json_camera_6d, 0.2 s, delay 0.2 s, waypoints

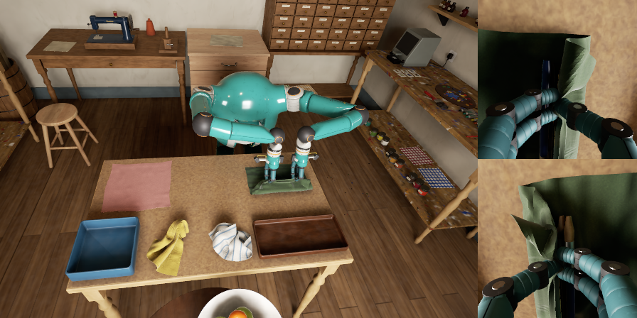R 142 96 1292, -5 82 58, -13 -58 80, 0, tips 0 -5 143, 12 7 145, -12 7 145. L 268 89 1308, -6 82 57, 14 57 -81, 0, tips 0 6 143, 12 -6 145, -12 -6 145. Base. Camera 1000, 7 -72 -69
{"right": {"position": [0.142, 0.096, 1.292], "rotation": [-0.990, 0.035, -0.139, -0.133, -0.578, 0.805], "gripper": 0.000, "thumb": [0.000, -0.005, 0.143], "index": [0.012, 0.007, 0.145], "middle": [-0.012, 0.007, 0.145]}, "left": {"position": [0.268, 0.089, 1.308], "rotation": [0.988, -0.036, 0.151, 0.144, 0.572, -0.808], "gripper": 0.000, "thumb": [0.000, 0.006, 0.143], "index": [0.012, -0.006, 0.145], "middle": [-0.012, -0.006, 0.145]}, "base": [0.000, 0.000, 0.000]}

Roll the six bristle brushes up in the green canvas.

{"right": {"position": [0.140, 0.093, 1.301], "rotation": [-0.990, 0.035, -0.140, -0.136, -0.550, 0.824], "gripper": 0.000, "thumb": [0.000, 0.003, 0.139], "index": [0.012, -0.001, 0.142], "middle": [-0.012, 0.000, 0.142]}, "left": {"position": [0.266, 0.085, 1.317], "rotation": [0.988, -0.036, 0.151, 0.147, 0.528, -0.836], "gripper": 0.000, "thumb": [0.000, -0.003, 0.139], "index": [0.012, 0.002, 0.142], "middle": [-0.012, 0.001, 0.142]}, "base": [0.001, 0.000, 0.000]}
